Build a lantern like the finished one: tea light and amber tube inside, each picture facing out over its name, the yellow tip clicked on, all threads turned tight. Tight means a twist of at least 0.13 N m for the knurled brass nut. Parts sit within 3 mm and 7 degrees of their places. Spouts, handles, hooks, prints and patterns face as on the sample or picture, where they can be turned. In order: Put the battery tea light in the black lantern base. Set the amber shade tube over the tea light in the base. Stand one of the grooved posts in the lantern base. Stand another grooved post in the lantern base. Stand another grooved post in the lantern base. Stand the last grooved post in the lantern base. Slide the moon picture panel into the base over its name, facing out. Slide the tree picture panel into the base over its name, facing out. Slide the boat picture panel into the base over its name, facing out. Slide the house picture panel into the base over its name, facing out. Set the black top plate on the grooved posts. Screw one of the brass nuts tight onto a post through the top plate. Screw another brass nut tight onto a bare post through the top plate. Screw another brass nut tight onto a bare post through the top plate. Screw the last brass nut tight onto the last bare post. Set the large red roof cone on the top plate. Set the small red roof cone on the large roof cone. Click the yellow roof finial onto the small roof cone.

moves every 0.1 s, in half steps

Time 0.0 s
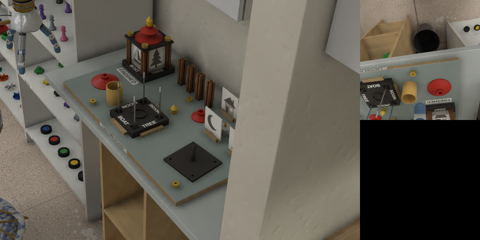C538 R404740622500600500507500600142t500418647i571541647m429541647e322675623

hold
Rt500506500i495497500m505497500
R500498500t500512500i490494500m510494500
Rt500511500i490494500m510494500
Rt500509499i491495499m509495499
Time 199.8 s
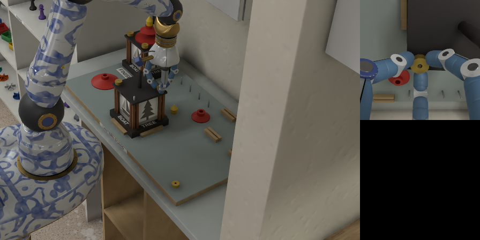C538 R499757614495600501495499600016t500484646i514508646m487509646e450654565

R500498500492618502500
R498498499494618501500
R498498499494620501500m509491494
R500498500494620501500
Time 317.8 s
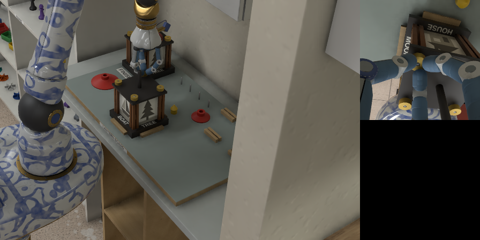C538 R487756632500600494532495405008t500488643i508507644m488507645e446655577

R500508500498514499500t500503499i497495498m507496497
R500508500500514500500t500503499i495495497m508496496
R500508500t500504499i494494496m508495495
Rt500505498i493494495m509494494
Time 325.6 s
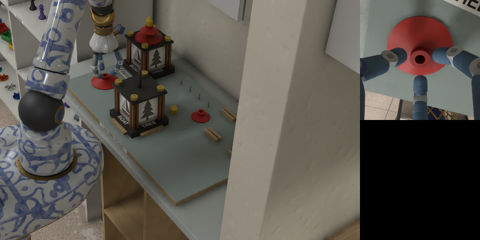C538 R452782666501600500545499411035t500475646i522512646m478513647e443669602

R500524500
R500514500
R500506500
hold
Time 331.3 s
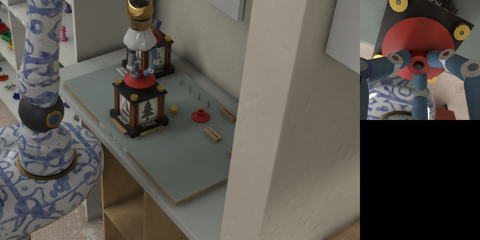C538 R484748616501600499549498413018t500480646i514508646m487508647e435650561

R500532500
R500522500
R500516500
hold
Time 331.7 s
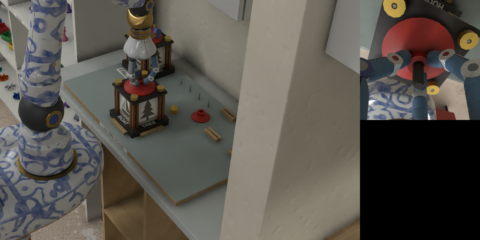C538 R484754616501600499549498413018t500480646i514508646m487508647e437650563

hold
Rt500511495i488491493m513492493
Rt500504499i496497498m504497498
Rt500499500i501500500m499500500
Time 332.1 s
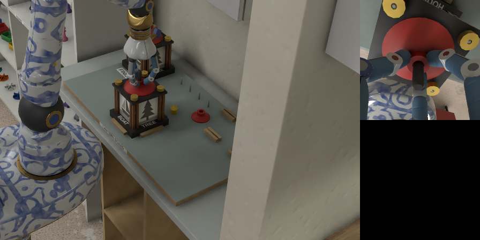C538 R484754616501600499549498413019t500480646i515508647m486508647e437650563

Rt500499500i501501500m499501500
Rt500498500i501501500m499501500
Rt500498500i501501500m498501500
Rt500495500i506503500m494503500
Rm493504500
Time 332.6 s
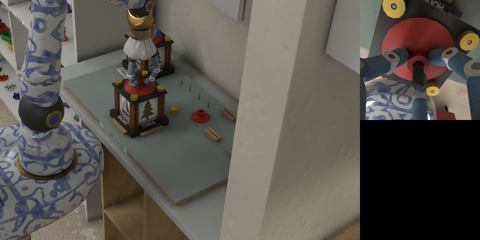C538 R484754616502600499549498413029t500475647i519511647m482510647e437650563

Rt500498500
Rt500501500m497502500
R500498500
R500484500
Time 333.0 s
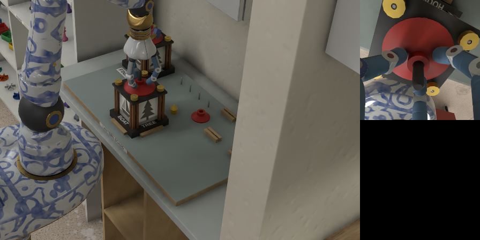C538 R484753616501600499549498413035t500475646i522512647m478513647e437650563

R500468500
R500446500
R501436498
R506442494
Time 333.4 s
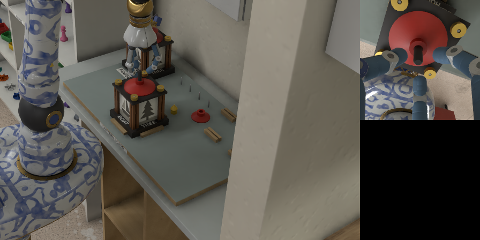C538 R484742616502600499549499413035t500475646i522512647m478513647e434650560

R513462487497500501500
R534488477
R556512465499498502500
R582536463502496501500
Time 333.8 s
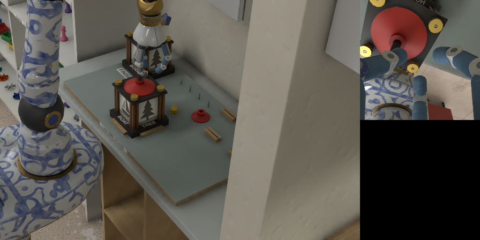C538 R492741610501600498550498413035t500475646i522512647m478513647e435650559

R597554468502494501500
R604568484500494500500
R603576503501494498500
R597580523501494498500
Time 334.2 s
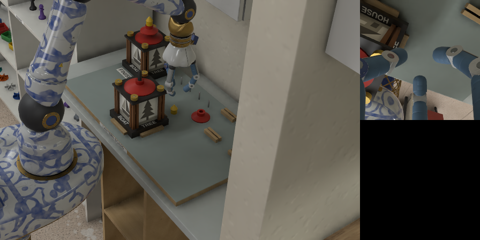C538 R511753608500600499553499415035t500475646i522512647m478513647e450654568

R591582540501492498500
R579582554
R566578560502496497500
R546568554502496497500
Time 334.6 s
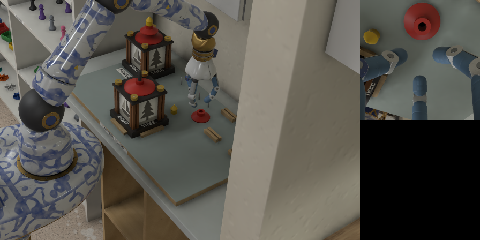C538 R529772619500600498557498418035t500475646i522512647m478513647e468667580

R528558542
R512542525
R503530509
R500514500
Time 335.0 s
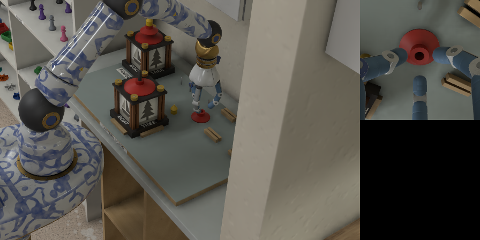C538 R531780623501600499558498418035t500475646i522512647m478513647e474673585

hold
R500500500
hold
R500502500
R500512500
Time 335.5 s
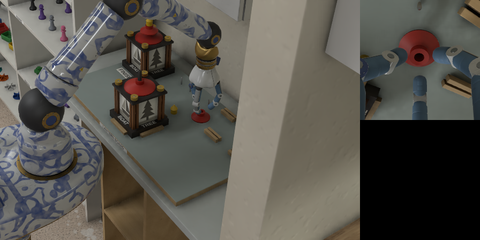C538 R532780623501600499558498418035t500475646i522512647m478513647e474674586

R498522499
R500526500
R500524500
R500516500
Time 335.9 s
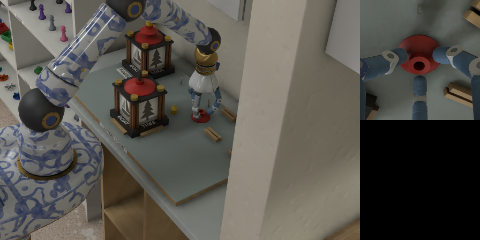C538 R531785623501600499558498418035t500475646i522512647m478513647e476676587

hold
hold
hold
Rt500505500i495497499m505497499
hold
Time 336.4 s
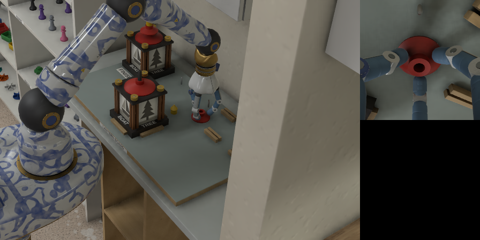C538 R532786623501600499558498418030t500477647i521511647m479512647e476676587

Rt500505500i495498500m505497500
Rt500505500i496498500m504498500
Rt500505500i496498500m504498500
Rt500502500i495497500m505497500
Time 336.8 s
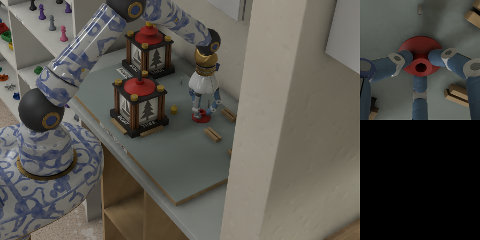C538 R531786623501600499558498418022t500482647i517510647m483510647e476676587

Rt500503499i495497498m505497498
Rt500508496i489494494m511493494
Rt500513493i484491490m516491490
Rt500513493i483491490m517491490
